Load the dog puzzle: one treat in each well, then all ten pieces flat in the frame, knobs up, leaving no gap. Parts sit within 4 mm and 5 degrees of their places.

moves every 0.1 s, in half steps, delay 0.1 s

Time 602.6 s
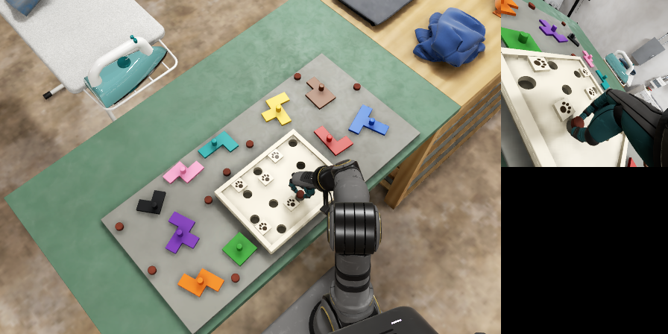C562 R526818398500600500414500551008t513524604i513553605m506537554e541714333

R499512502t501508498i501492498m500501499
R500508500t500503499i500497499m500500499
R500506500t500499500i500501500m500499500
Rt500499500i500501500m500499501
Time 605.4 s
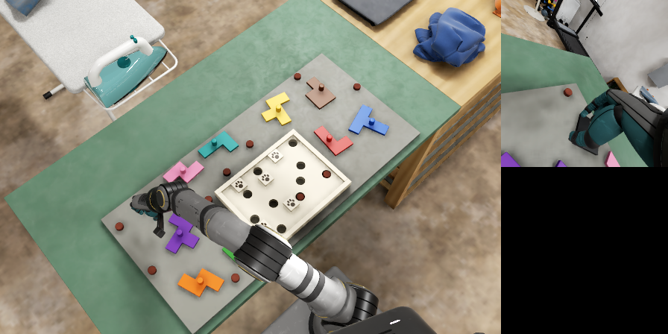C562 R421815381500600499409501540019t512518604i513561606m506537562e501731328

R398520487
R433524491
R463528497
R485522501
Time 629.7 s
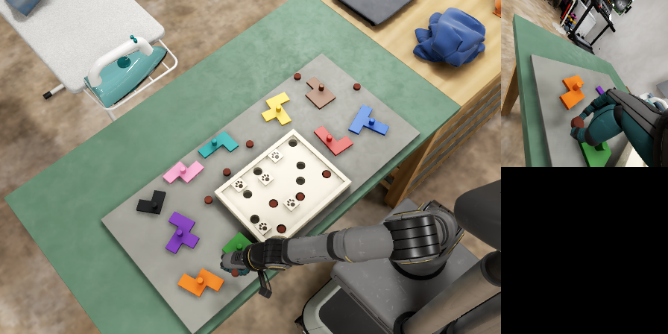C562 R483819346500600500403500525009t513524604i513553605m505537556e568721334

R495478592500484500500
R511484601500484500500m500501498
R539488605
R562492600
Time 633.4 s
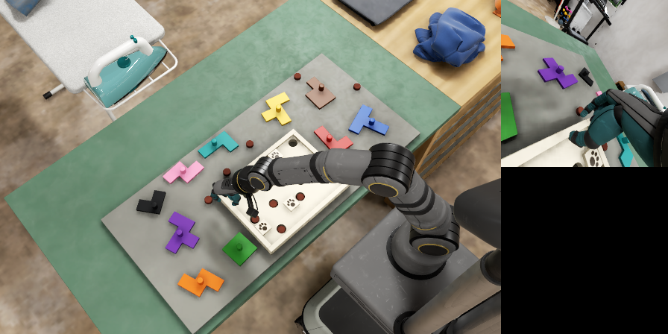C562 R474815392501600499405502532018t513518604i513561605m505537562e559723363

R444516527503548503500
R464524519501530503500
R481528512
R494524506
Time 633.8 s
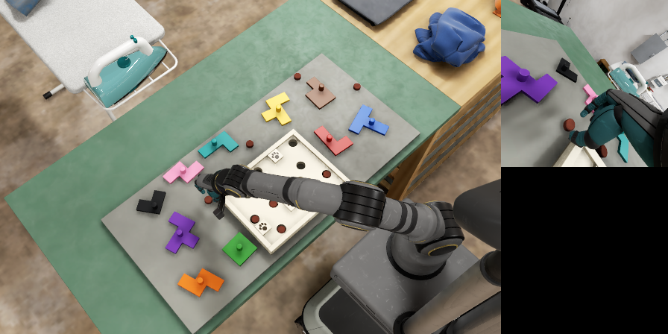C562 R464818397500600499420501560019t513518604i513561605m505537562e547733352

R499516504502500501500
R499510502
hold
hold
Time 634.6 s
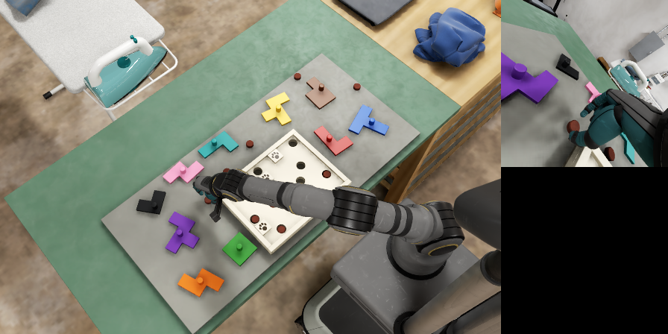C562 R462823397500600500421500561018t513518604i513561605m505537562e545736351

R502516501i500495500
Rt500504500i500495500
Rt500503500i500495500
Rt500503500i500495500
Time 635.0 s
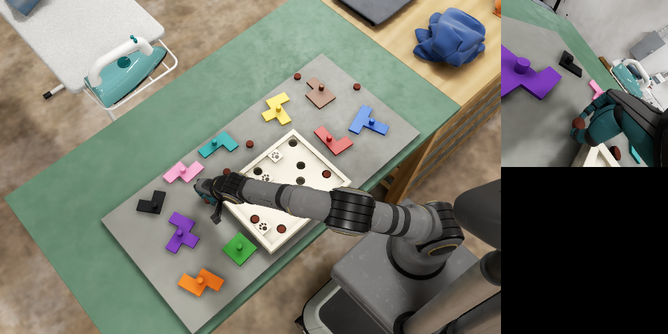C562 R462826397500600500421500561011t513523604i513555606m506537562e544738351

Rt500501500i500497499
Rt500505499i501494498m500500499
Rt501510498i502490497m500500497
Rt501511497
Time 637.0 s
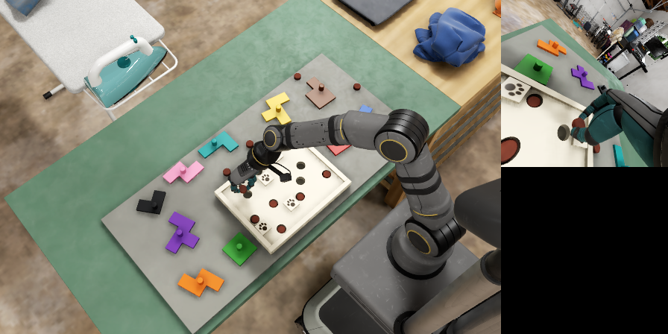C562 R488815399500600500406500466009t513524604i513553605m506538553e570723385

R510514501
R502508501
hold
R499502502
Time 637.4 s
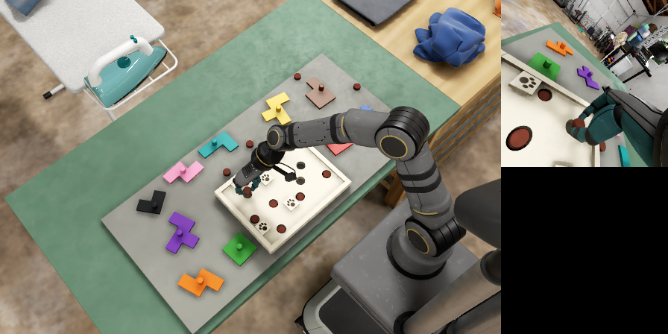C562 R490817399500600500407500463009t513524604i513553605m506538553e571724387

hold
hold
R502500501500498500500
hold
hold
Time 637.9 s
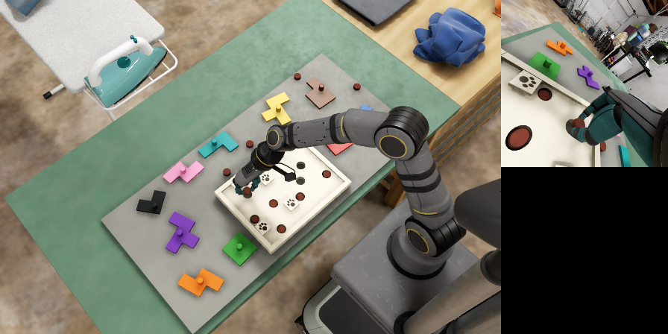C562 R490817400500600500407500463009t513524604i513553605m506538553e571724387

R502504501
R503510499
R503514499
R501512498t501508498i501492498
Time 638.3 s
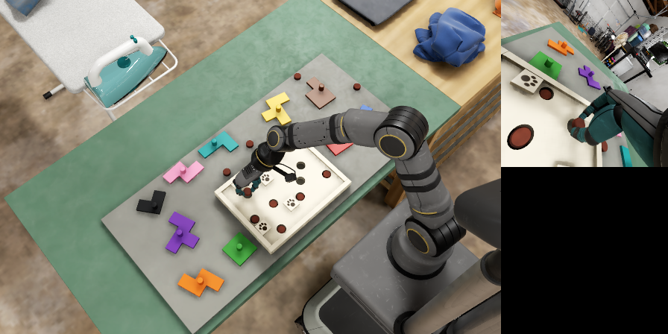C562 R490818399500600500407500462009t513524604i513553605m506538553e571724388

R500508500t500503499i500497499
R499504502t500499500i500501500
R501502503t500499500i500501500
Rt500498500i500502500
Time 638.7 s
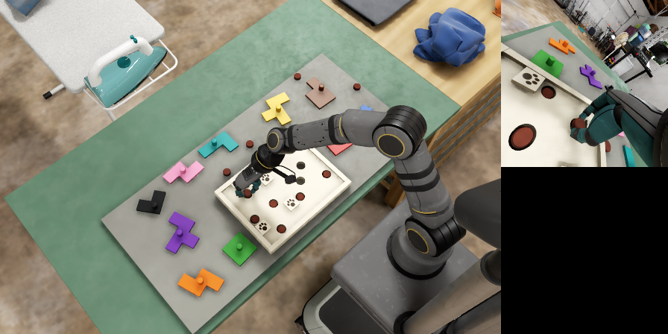C562 R490820399500600500407500462011t513522604i513554606m506538553e570725388

Rt500498500i500502500
Rt500497500i500503500
Rt500498500i500503500m500499502
R499498502t500499500m500500505
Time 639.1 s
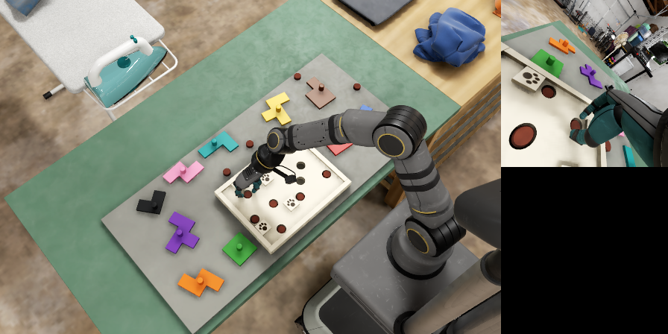C562 R490820399500600500407500462015t512520604i513557606m506538553e570725388

R496488505m500500505
R492478512t500499500i500502500m500500505
R482474526t500498500i500502500
R471476541
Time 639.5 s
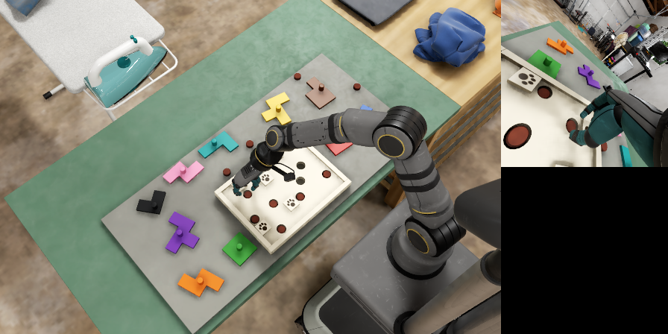C562 R489818400500600500407500462017t512519604i513560606m506537559e570725388

R459482556m499500502
R451488565m499499503
R452496564m500500502
R459504556m500500501
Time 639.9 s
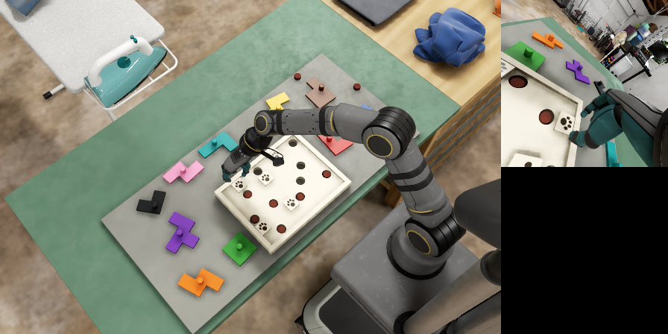C562 R481815410501600499407500462018t512518604i513561606m505537561e566729390

R468514544m500500501
R476522532
R486528522
R492528512
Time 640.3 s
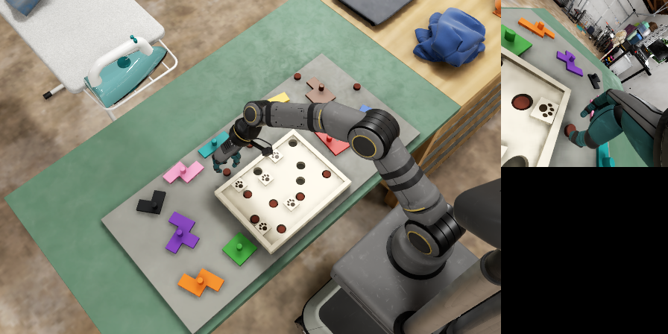C562 R475818418501600499407500462018t512518604i513561606m505536562e560737394

R496522505
R499514502
hold
R502504501
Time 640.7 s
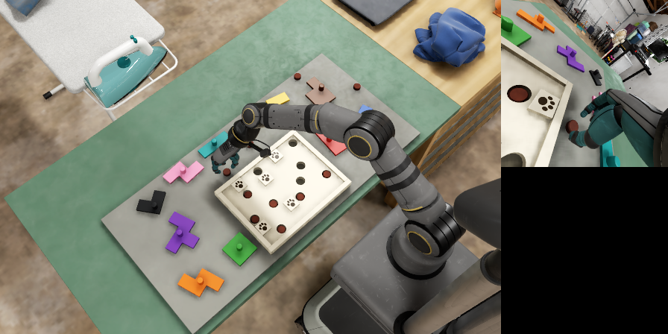C562 R475822419500600500407500462018t512518604i513561606m505536562e558740396

hold
hold
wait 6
R501510498
R501518498t500503500i500495500
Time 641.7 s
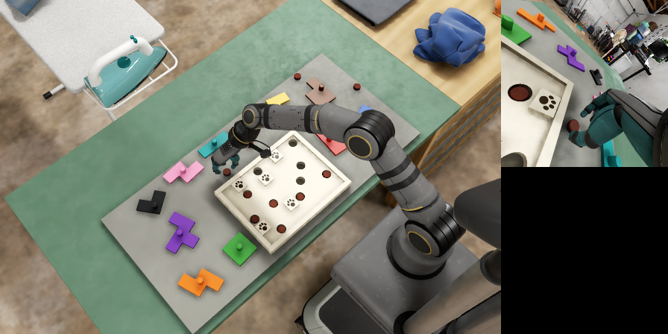C562 R475822419500600500407500462018t512518604i513561606m505536562e558741396

R503520499t500505500i500493500
R502514501
Rt500504500i500493499
Rt500504500i500493499
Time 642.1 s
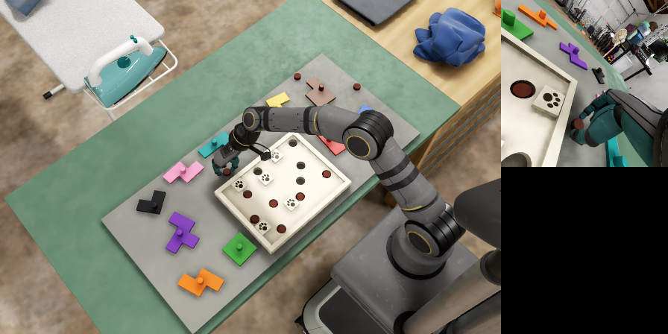C562 R475825418500600500407500462012t512522604i513555606m505536562e558742397

Rt500502500i500496499
Rt501506498i501493498m500500498
Rt501510497i502490497m500500497
Rt501511497i502490497
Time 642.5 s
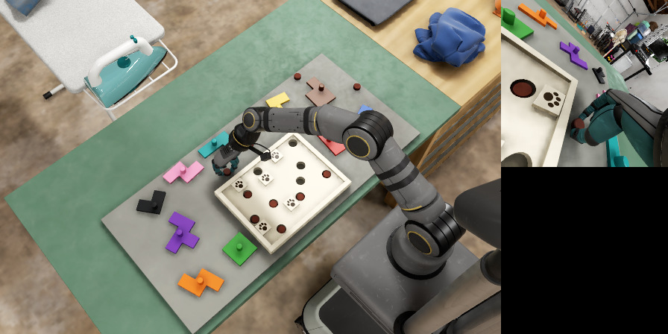C562 R475825418500600500407500462010t513522604i513552605m505537561e558742397

Rt501511497i502489496m500500497
R502496501
R502482501i501489497m500500497
R506466502
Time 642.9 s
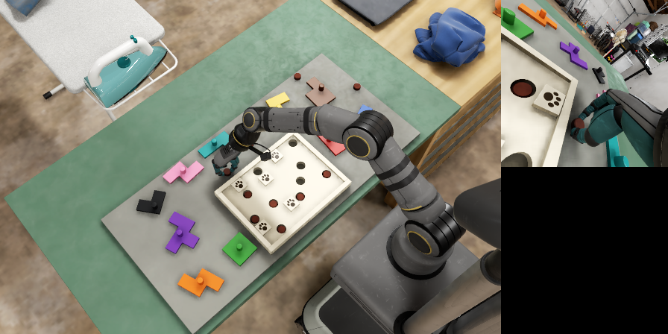C562 R475825418500600500407500462009t513523604i513552605m505537558e558742397

R513454500
R522450499m500500498
R530456498
R539464497
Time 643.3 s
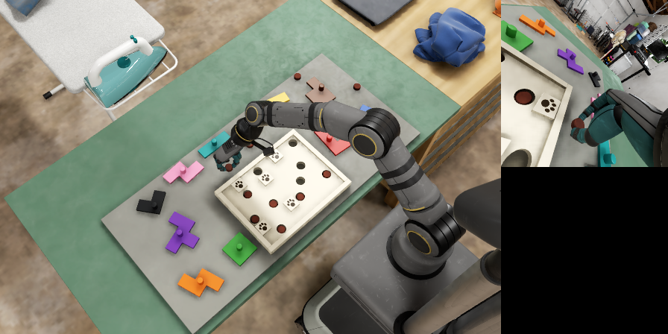C562 R477817418500600500407500463009t513523604i513552606m505537556e560738395

R550476497500500500500m500500498
R561484496
R572496496
R574504494m500501499
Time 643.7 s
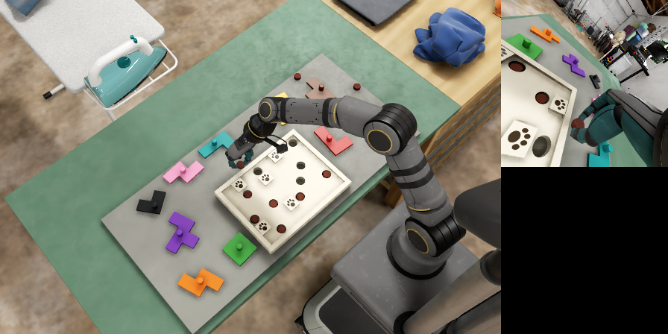C562 R486813418500600500407500463009t513523604i513552606m505537554e567731394

R561512494500500500500
R541516498
R522514499
R508512501
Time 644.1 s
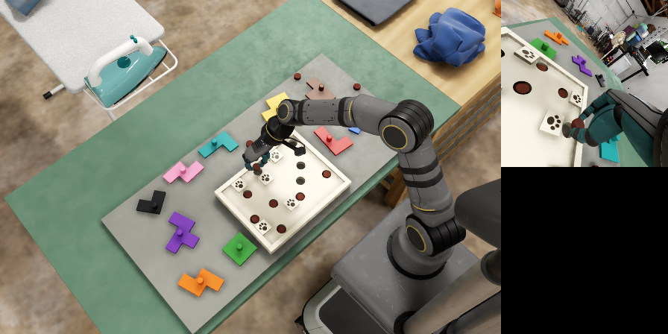C562 R496816417499600500407500463009t513523604i513552606m505538553e574726393

R502508501
hold
hold
hold
R500506500
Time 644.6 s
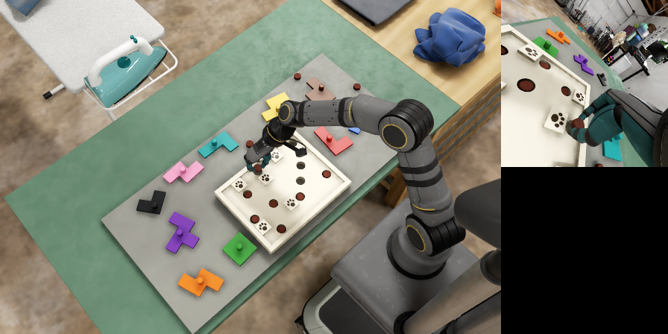C562 R497817417500600500407500463009t513523604i513552606m505538553e574726393

R500512500
R500516500
R500514500t500508498i501492497
R502510501t500503499i500497499
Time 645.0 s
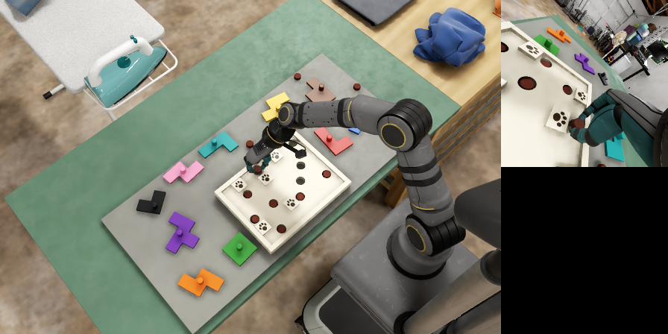C562 R497819417500600500407500463009t513523604i513552606m505538553e574727394

Rt500499500i500501500
R501502503t500499500i500501500
Rt500498500i500502500
Rt500498500i500502500
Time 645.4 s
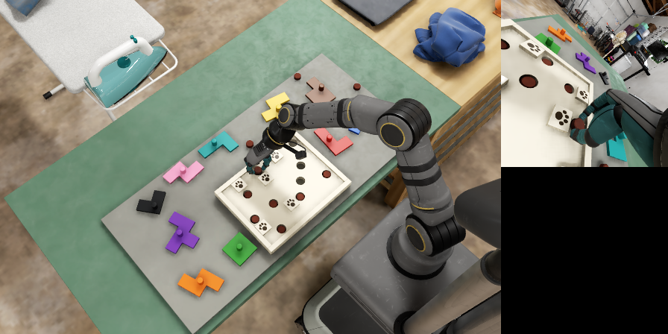C562 R497820417500600500407500463012t512521604i513554606m505538553e574728395

R500500500t501497500i500503500
Ri500504500m500500502
Rt501500500m500499505
Rt500501500m500500505
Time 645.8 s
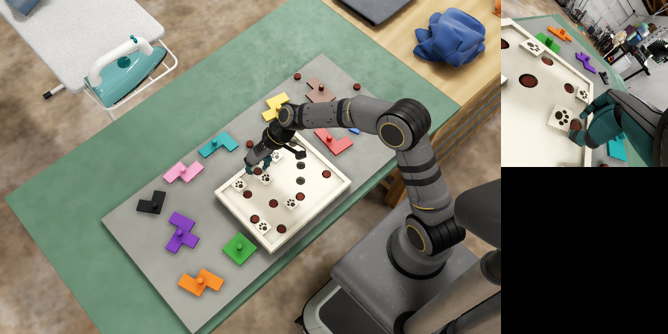C562 R497820417500600500407500463017t513519604i513558606m505538554e573728395

R501492504m500500505
R499482510500502500500m500500502
R496476524500512500500t500498501i500502500m500500502
R492476540500528500500m500500502
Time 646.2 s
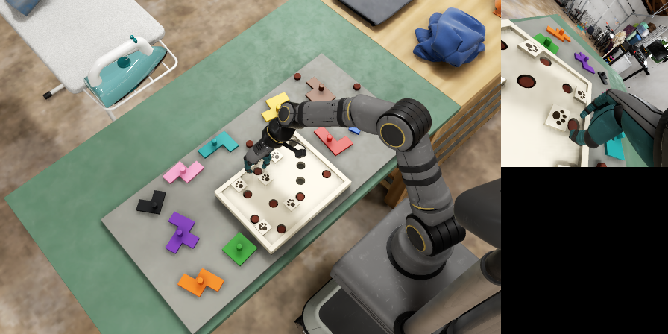C562 R496818418500600500406500465017t513519604i513560606m505537559e574727394

R488480557500546500500t500498500
R483486571500560500500m500500502
R481494576499566502500
R481500576499566502500
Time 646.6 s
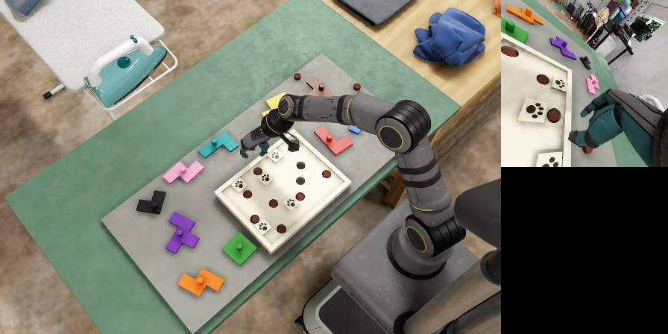C562 R494815428500600500400500492019t513517604i513561606m505537561e573727393

R485508567500556500500
R489516554500542500500
R492522540502526501500
R496528524
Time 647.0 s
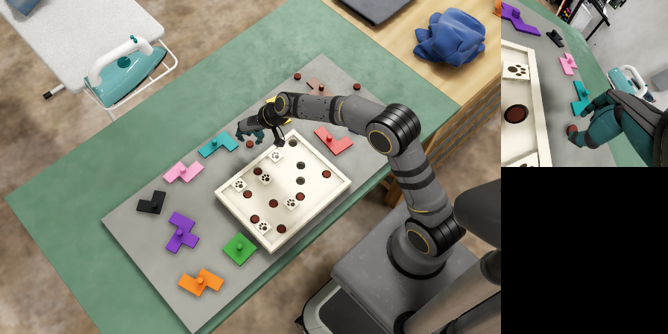C562 R491817439500600499403500524019t513517604i513561606m505537562e568729392

R498524512
R501518504
R501510503
hold
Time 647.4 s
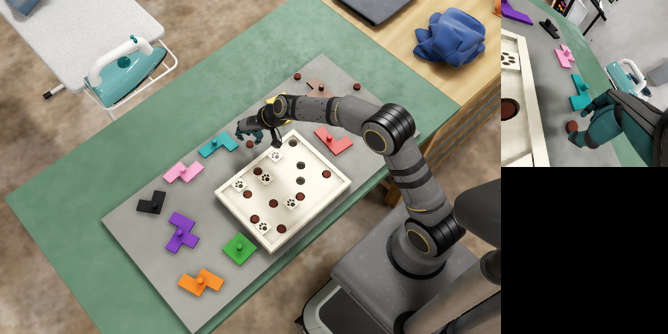C562 R491821442500600500404500527019t513517604i513561606m505537562e566731394

R500504500
hold
hold
hold
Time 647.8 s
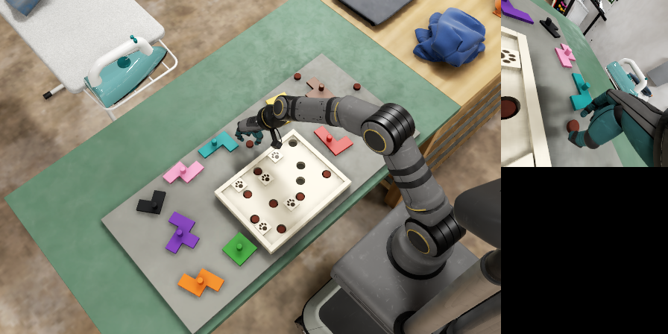C562 R491822442500600500404500527019t513517604i513561606m505537562e566732395

R502510501
R502520501t500503500i500496500
R502522501t500505500i500494500
R500514500i500493500
Rt500504500i500493500
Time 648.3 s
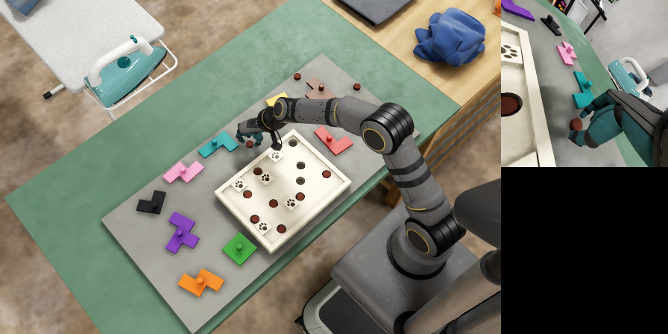C562 R491825442500600500404500527016t513520604i513558606m505537562e566733396

Rt500504500i501493500
Rt500501500i500497499
Rt500505499i501494498
Rt500509497i501490496m500500497
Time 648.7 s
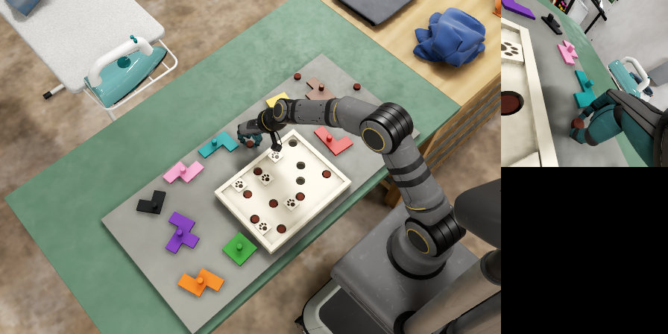C562 R491826441500600500404500527011t513522605i513553606m505537562e566734396

Rt501511497i502489496
hold
R502496501t501512497m500500497
R504484499i501490497
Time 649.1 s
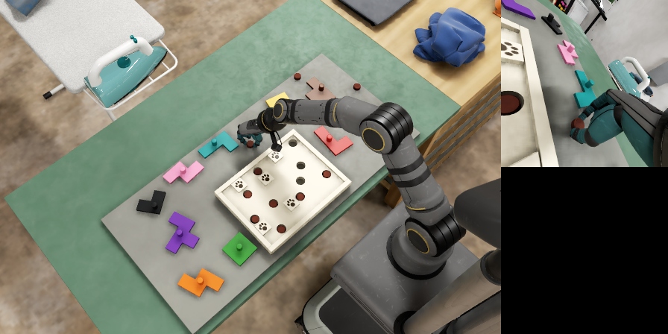C562 R491826441500600500404500527010t513522604i513551605m505537559e566734396

R507468498m500500497
R516456491
R529452485500498500500e521462469
R544456477500496500500m500500498
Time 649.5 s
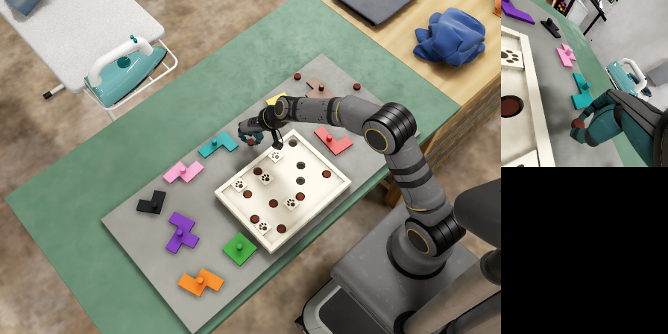C562 R492821441500600500404499527009t513523604i513552605m506537556e567731394

R558464469498492499500
R571476461498490499500
R584484454498490499500m500501498
R597492447500488500500
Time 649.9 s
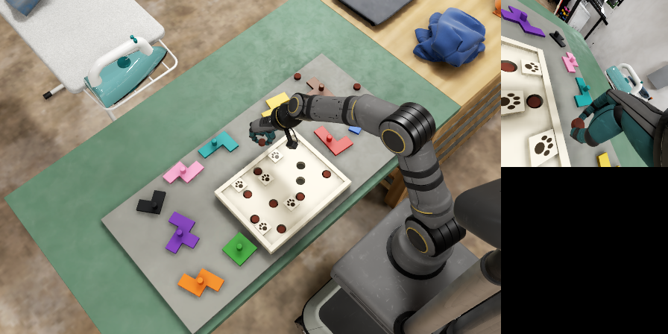C562 R501814436499600500403499523009t513523604i513552605m506537554e575723389

R603496443501488498500
R595502447499488497500
R579508456
R558514469498494499500
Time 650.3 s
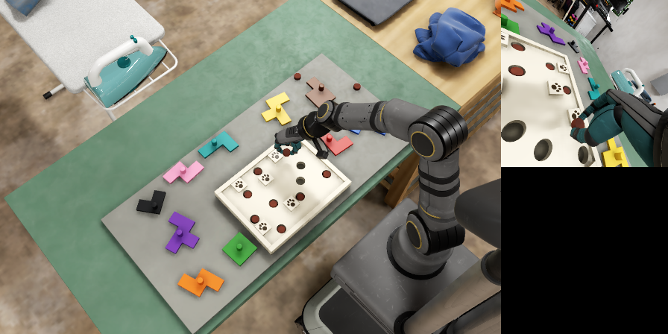C562 R519813426500600501401499517010t513523604i513552605m506538553e586716381

R538516482
R519514490
R508512496
hold
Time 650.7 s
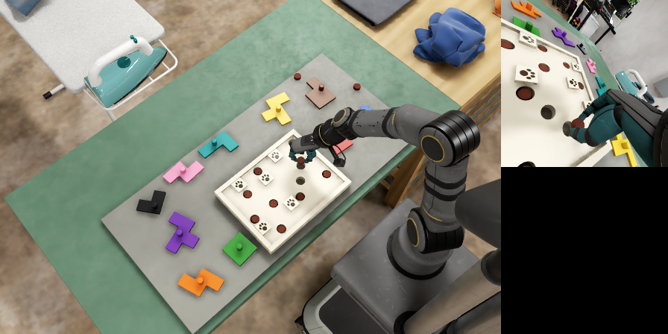C562 R527816422500600500401500514010t513523604i513552605m506538553e590714378

R499506502
R499502502
hold
hold
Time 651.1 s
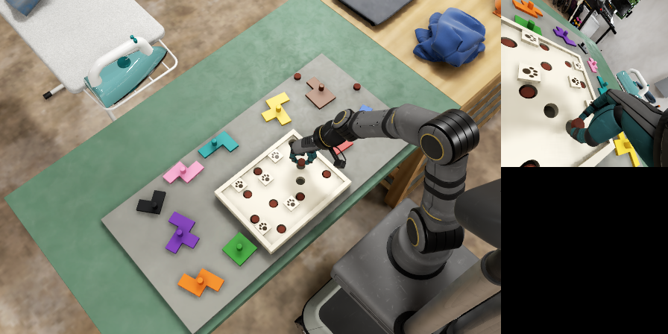C562 R527817421500600500401500514010t513523604i513552605m506538553e589715379

R500506500
R500512500
R500514500
R499512502t501508498i501492498
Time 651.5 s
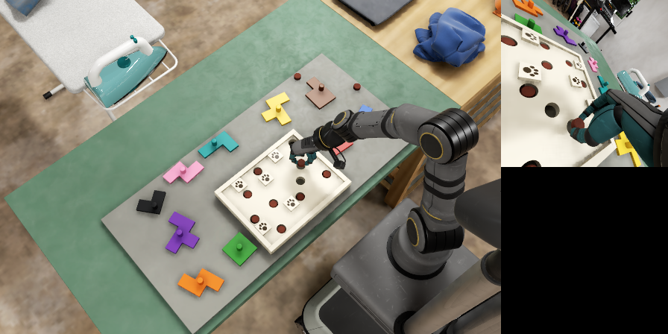C562 R527818421500600500401500514010t513523604i513552605m506538553e589715380

R499508502t500503499i500497499
R499506502t500499500i500501500
Rt500499500i500501500
Rt500498500i500502500
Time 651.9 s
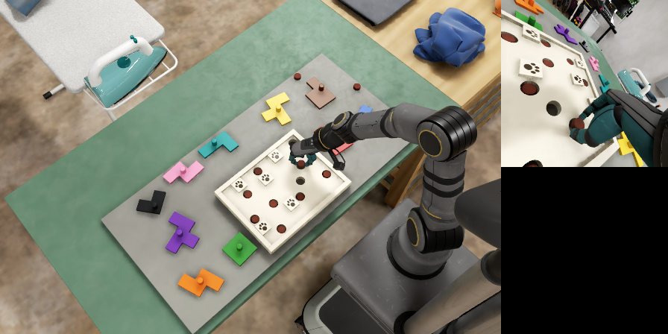C562 R527820422500600500401500514012t513521604i513554606m506538553e589716382

R500500500t500498500i500502500
Rt500497500i500502500
Rt500499500i500503500m500500502
R499498502t500501500i500503500m500499506
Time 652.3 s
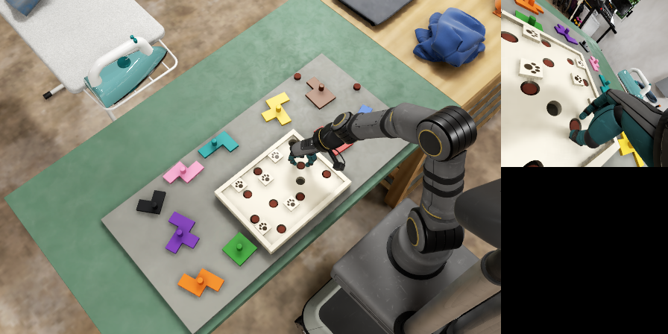C562 R527820421500600500401500514016t513519604i513556606m506538553e589716382

R500486513t500501500m500498506
R502474530500504500500t500499500i500503500m500499506
R501470568500516500500t500498500i500503500m500500504
R503476605500530500500m500500502
